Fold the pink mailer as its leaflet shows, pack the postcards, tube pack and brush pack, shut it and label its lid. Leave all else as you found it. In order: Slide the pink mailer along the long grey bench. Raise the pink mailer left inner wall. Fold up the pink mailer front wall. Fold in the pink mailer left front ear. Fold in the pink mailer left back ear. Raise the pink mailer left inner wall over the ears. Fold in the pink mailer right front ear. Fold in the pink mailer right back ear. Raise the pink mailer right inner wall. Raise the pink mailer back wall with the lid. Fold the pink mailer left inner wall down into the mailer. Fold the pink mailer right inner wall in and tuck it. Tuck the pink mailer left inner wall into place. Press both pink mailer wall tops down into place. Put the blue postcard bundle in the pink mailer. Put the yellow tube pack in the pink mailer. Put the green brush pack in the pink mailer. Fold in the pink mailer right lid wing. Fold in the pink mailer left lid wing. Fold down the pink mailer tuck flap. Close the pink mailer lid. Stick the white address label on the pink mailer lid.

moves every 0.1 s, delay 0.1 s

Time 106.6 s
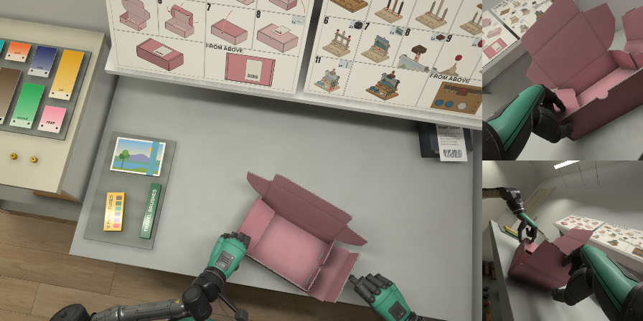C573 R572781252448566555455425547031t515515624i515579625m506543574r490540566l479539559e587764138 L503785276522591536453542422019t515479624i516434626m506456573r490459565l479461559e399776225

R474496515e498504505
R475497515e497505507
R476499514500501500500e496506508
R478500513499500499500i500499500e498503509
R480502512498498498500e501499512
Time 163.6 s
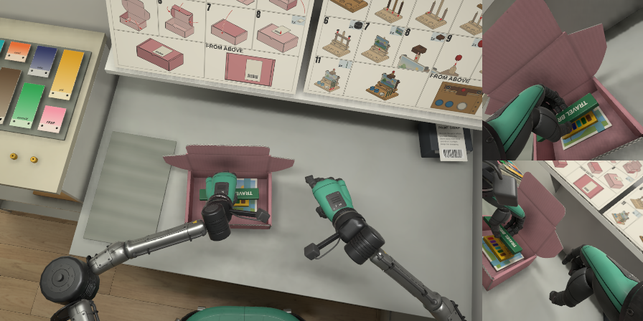C573 R546755304491597525466474590042t515508624i515585625m506544574r490540566l479539560e622740217 L495776310506600503498503400025t515474624i521435625m504435625r488435622l472438609e411731252

L500512503
L499523506500501501500
L499528504
L500524502e500507498
L500520499
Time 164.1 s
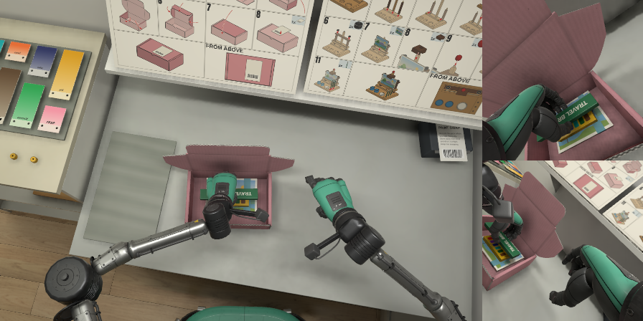C573 R546756304491597525466474590042t515508624i515585625m506544574r490540566l479539560e622740217 L495784312505600503497503400025t515474624i521435625m504435625r488435622l472438609e412734251

L500514499t500488497i500507498m501504499r500502499
L500508500t500496499i500502499m500501499r500501500
Lt500501500i500499500m500499500r500499500l500499500
Lt500501500m500498500r500498500l500498500
Lt500501500i500498500m500498500r500497500l500497500
Lt500501500i500497500m500497500r500497500l500497500
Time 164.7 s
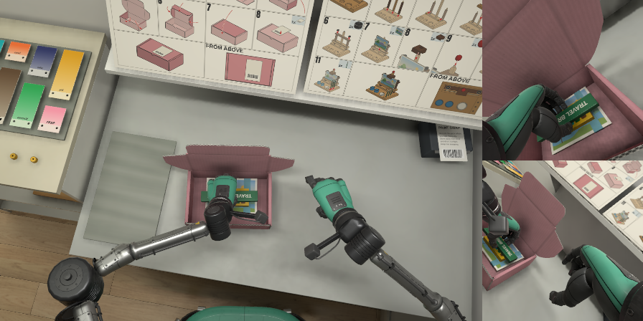C573 R546756304491597525466474590042t515508624i515585625m506544574r490540566l479539560e622739217 L495791312505600503497503400028t515477624i521433625m504433625r488434622l472437609e412736251

Lt500505500i500493500m500493500r500493500l500493500
Lt500506500r500493500l500489500
Lt500503500l500489500
Li500498500m500498500
hold
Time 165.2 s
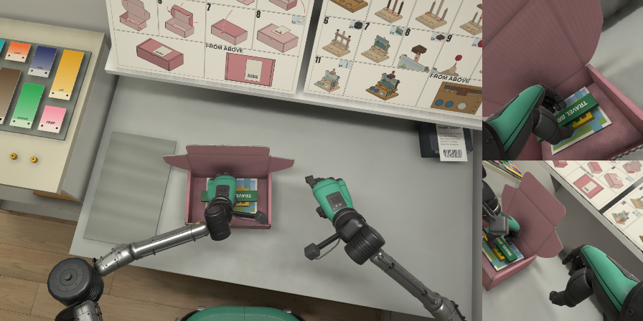C573 R546756304491597525466474590042t515508624i515585625m506544574r490540566l479539560e621739217 L495791312505600503497503400041t515482624i521426625m504426625r488425622l472425610e412736251

hold
L500488499
L500476498
L500461495
L499452490e493480501
